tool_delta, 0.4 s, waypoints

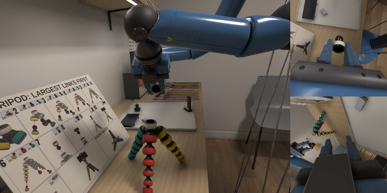R 15 188 814, -6 61 -79, 35 75 56, 38. L 26 123 539, 13 77 62, 97 3 -24, 31. Base. Camera 1167, -2 26 96, 100 8 0

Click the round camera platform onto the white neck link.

R571557457439530490504 L461501457507436507469 B500500500
